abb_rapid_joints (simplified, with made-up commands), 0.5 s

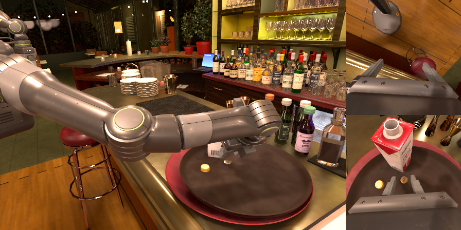R joints 20 71 45 -79 93 -91, 467 -647 51, 35 51 -79, 82 -57 0, 40. L joints 4 144 137 -44 57 -149, 310 318 246, 0 0 -100, 0 100 0, 110. Torso joints 886. Camera -77 -886 414, 71 60 -37, 62 -78 -5
T_ROB_R: MoveAbsJ [20.2,70.7,44.6,-78.6,92.7,-91.3], v10, fine, tool0;
T_ROB_R: g_MoveTo 40.4;
T_ROB_L: MoveAbsJ [3.9,144.2,136.8,-44.1,57.0,-148.5], v10, fine, tool0;
T_ROB_L: g_MoveTo 110.0;
Set_torso [886.1];

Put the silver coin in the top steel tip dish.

T_ROB_R: MoveAbsJ [19.7,68.0,44.7,-80.0,90.3,-92.1], v60, fine, tool0;
T_ROB_R: g_MoveTo 33.4;
